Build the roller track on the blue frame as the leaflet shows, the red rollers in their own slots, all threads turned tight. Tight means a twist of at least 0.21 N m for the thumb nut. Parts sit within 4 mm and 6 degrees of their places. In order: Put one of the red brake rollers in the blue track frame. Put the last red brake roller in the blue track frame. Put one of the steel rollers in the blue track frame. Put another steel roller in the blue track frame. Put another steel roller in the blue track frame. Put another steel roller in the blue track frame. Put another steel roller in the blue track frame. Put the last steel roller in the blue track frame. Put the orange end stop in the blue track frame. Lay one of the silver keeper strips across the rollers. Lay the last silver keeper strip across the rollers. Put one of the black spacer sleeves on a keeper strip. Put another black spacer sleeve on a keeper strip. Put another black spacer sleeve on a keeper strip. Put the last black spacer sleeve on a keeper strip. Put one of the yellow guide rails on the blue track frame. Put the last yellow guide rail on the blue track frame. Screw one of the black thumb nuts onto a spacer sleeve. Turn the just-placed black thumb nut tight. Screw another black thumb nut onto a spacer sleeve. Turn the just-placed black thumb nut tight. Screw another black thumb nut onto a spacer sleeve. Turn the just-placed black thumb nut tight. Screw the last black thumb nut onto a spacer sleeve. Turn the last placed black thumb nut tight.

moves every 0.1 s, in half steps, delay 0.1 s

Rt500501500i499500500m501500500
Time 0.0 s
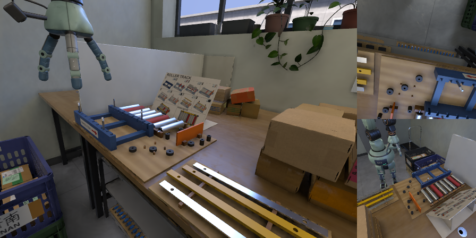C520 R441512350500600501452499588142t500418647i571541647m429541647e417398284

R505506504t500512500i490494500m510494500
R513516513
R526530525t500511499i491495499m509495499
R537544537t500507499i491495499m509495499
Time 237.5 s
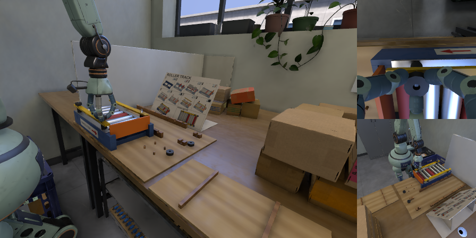C520 R430555402500600500493500600023t500481646i516509645m482510645e411413371

R502502501498614499500
R502504501500614500500
R502502501500614500500
R502502501500614500500i487500495
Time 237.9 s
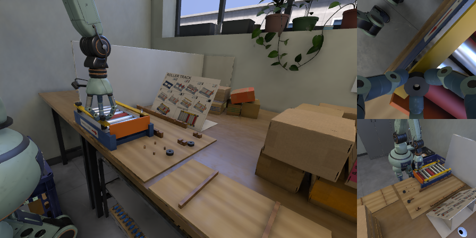C520 R429555402500600500570500571023t500481646i517509645m482510645e411413371

R502504501498614499500
R503502500498614499500
R503502500501612498500
R501504498501614498500
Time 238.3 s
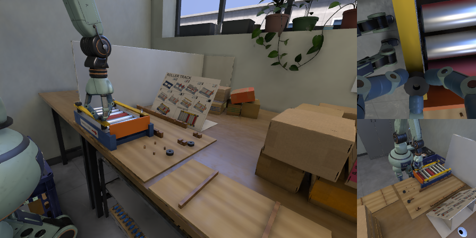C520 R430555402500600500600500495023t500481646i516510645m482510645e411414371

R501502498500614500500
R501502498500614500500
R501504498498614499500
R500504497498614499500
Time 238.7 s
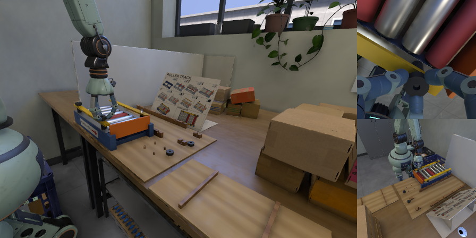C520 R430555403500600500563500422023t500481646i516510645m482510645e411414371

R500502497498612499500
R500502497501612498500
R498504499501606498500t500506497i491498497m509495496
R498504499500568500500t500502499i497500499m503498499
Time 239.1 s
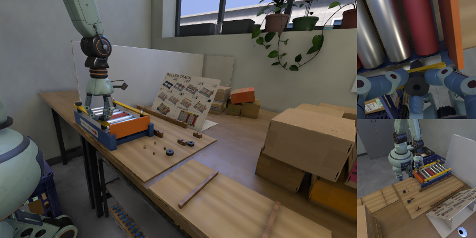C520 R430555402500600501486501401023t500481646i517510645m482510645e411414371

R498502499499526502500t500499500i501501500m499500500
Rt500497500i502502500m497501500
R498504499498502499500t500497500m497501500
Ri501502500
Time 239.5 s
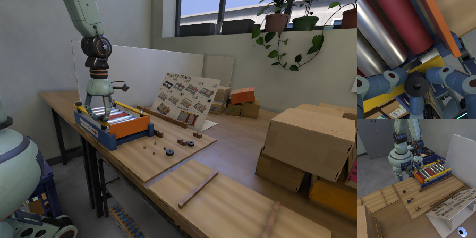C520 R430555402499600500475500403028t500479646i519510646m481511645e411414371

Rm500499500
R500498500502492501500m501499500
R500498500502450501500t500498500
R500500500500406500500i502501500m499501501
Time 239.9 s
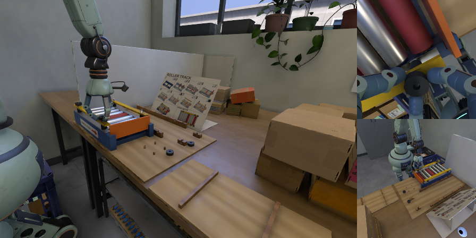C520 R430555402500600500490500401030t500477646i520512646m480511645e411414371

R500500500500386500500
R502500501502382501500t500499501i502501501m498502501
R500500500502382501500
R500500500502382501500
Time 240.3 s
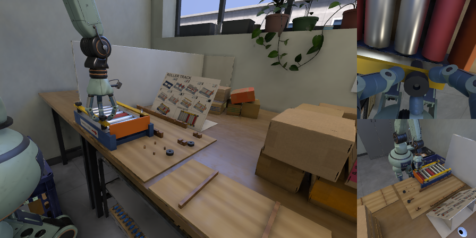C520 R430555402500600500570500428034t500475647i522513646m479512646e411414372

R500498500500382503500t500499500
R500500500499382502500
R500500500500384500500
R500500500502382501500
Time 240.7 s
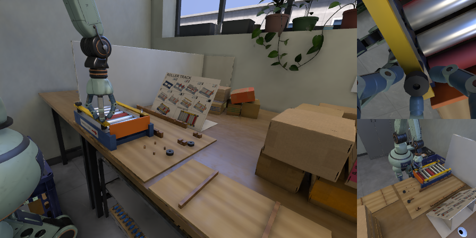C520 R430555402500600500600500508035t500474647i522513647m478513646e411414371

R500500500502380501500
R500500500502382501500
R500498500499382502500
R500500500499382502500
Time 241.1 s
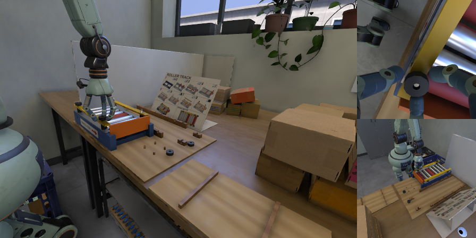C520 R430555402500600500556500583035t500474647i522513647m478513646e411414371

R499500502502382501500
R500500500502382501500
R500500500500382500500
R500500500500380500500
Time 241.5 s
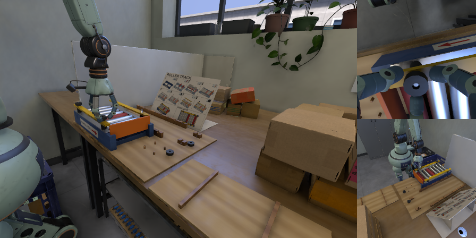C520 R430555402500600500471500596035t500474647i522513647m478513646e411414371

R500498500500382500500
R500498500502382501500
R500500500500382503500
R500500500500382500500
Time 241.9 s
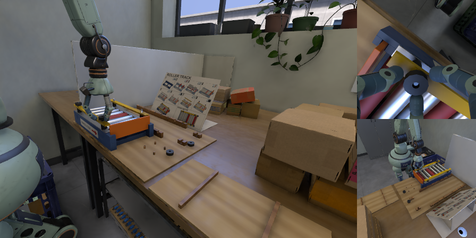C520 R430555402500600500407499537035t500474647i522513647m478513646e411413371

R500500500500382500500
R498500499500382500500t500505500i496497500m503498500
R500500500502384501500
R500500500502390501500t500505500i496497500m503498500
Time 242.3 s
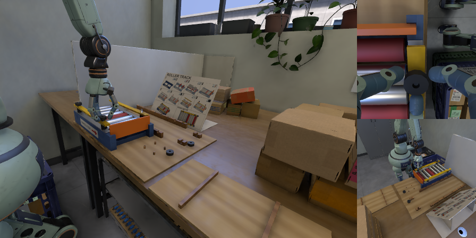C520 R429555402500600500408500461032t500476647i521512647m479512646e411413371

R500500500500434500500t500501500i497498500m504498500
R500500500500486500500t500504498i495497497m504498498
R500500500500548500500t500508496i491494495m508495496
R500500500498596499500t500511495i487492493m511493494
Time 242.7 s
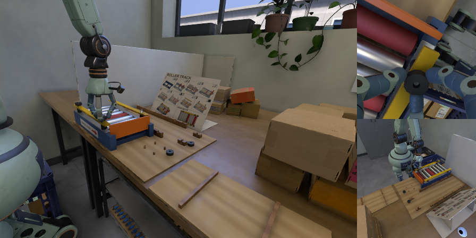C520 R430555402500600500420500440025t500479646i518510646m483510646e411413371

R500500500498616499500i487493494
R498498499500618500500
R498498499500618500500
R500498500498618499500i488494494m510495495
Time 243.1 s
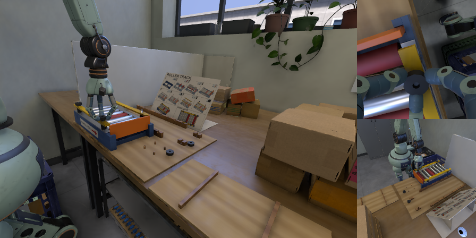C520 R430555402500600500403500523023t500479646i517510646m483509645e411413371

R500498500498618499500
R498498499498620499500
R498498499498620499500
R498498499500620500500
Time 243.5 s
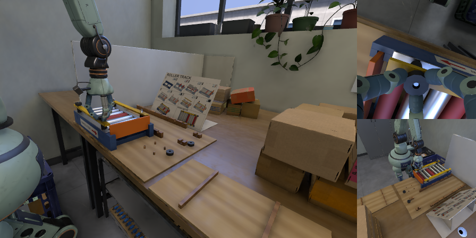C520 R430555402500600500447500585024t500479646i516510646m483509645e411414371

R498498499501620498500
R498498499498618499500
R498498499498618499500i489492494
R498498499500618500500
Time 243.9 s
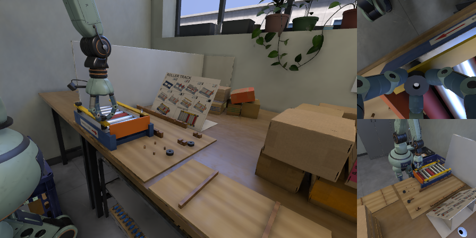C520 R430555402500600500544500590024t500480646i516510646m483510645e411414371

R498498499500618500500
R500498500498620499500
R499498502498618499500
R497498500501618498500
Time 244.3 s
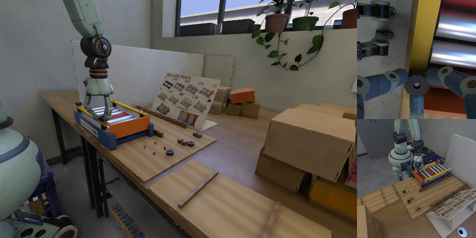C520 R430555402500600500597500522024t500480646i517510646m483510645e411414371

R500498500501618498500
R500498500498620499500
R499498502498620499500
R499500502500620500500
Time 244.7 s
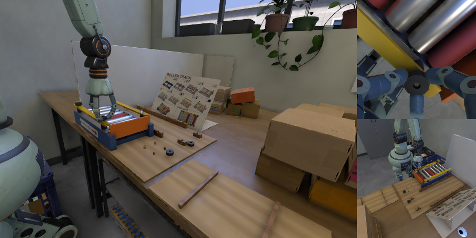C520 R430555402500600500579500438024t500480646i517510646m483510645e411414371

R500498500500620500500
R500498500498620499500
R500500500500616497500
R500498500500610497500t500507497i491494495m508495496
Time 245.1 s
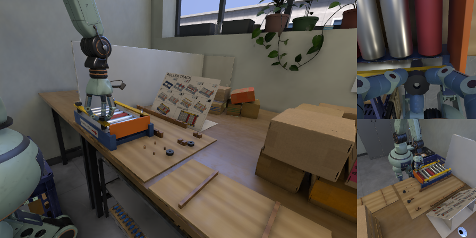C520 R430555402500600500501500400023t500480646i517510646m483510645e411414371

R500498500500570500500t500502499i497498499m503498499
R500498500500526500500t500499500i501501500m499501500
Rt500497500i503502500m497502500
Rt500497500m497502500
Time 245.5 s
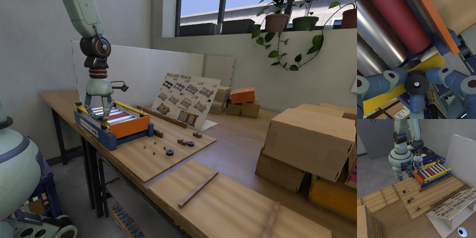C520 R430555402500600500469500405028t500478646i519511646m482511646e411413371

R500500500m498501500
Ri502501500
R500500500500492500500t500499500m498501500
R500500500500450500500t500499500m498501500
R500500500499404502500t500499500i501501500m498501501
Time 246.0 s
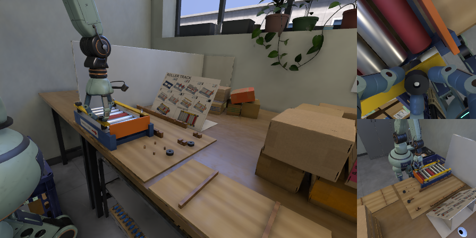C520 R430555402500600500477500403033t500476646i521512646m479512646e411413371

R500500500500386503500t500499500
R500500500502382501500
R500500500502380501500
R500500500502380501500
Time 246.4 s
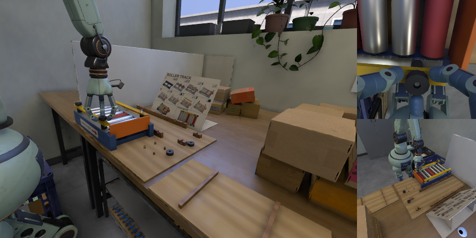C520 R430555402500600500558500418035t500475646i522513646m478513647e411414371

R500500500502380501500
R500500500500380500500
R500500500500380500500
R500500500500380503500
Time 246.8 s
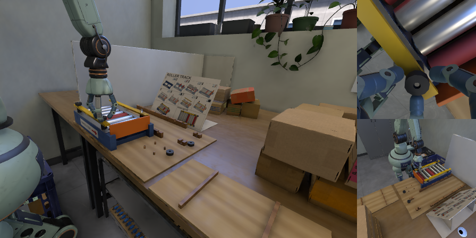C520 R430555402500600500599500483035t500474646i522513646m478513647e411413371

R500500500500380503500
R500500500500382500500
R500500500500380500500
R500500500502380501500
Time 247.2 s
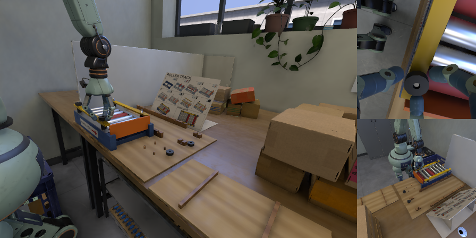C520 R430555402500600500567500574035t500474646i522513646m478513647e411413371

R500500500502380501500
R500500500500382500500
R500500500500382500500
R500500500499382502500
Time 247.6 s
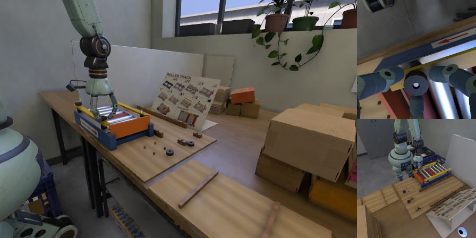C520 R430555402500600500483500599035t500474646i522513646m478513647e411413371

R500500500499380502500
R500500500502380501500
R500500500502380501500
R500500500500380500500
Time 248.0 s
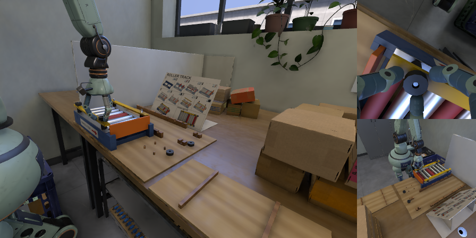C520 R430555402500600500412500548035t500474646i522513646m478513647e411413371

R500500500500382500500
R500500500502382501500t500504500i497498500m504497500
R501500498502380501500
R501500498500390500500t500504500i497498500m504497500
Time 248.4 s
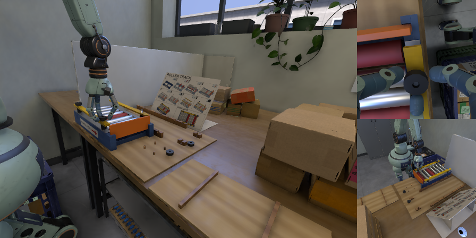C520 R430555402500600500408500462032t500476646i521512646m479512647e411413371

R500500500500432500500t500504500i496498500m504498500
R499500502500486500500t500501499i498499499m503499498
R500500500500548500500t500505498i494496497m507496496
R500500500500596500500t500506497i492495496m509495495
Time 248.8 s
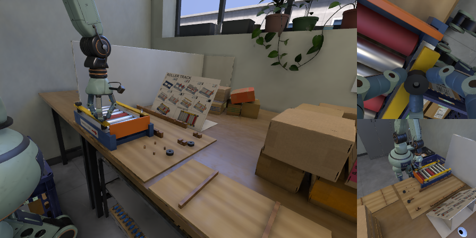C520 R430555402500600500426500433026t500479646i519511646m482511646e411414371

R500500500498616499500t500507497i492496496m509494496
R500500500498620499500t500508497i491496496m509493496
R500500500500618500500t500509496i490495495m510492494
R501500498500618500500i489495495
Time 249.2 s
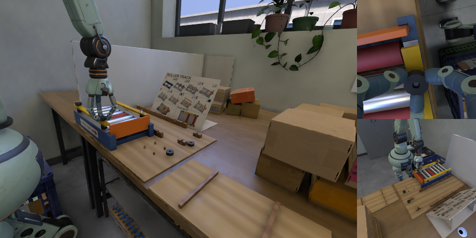C520 R430555402500600500401500512024t500480646i517510645m483510646e411414371

R501500498498618499500m510492494
R500500500498618499500i490494495
R500498500498618499500
R500498500498618499500
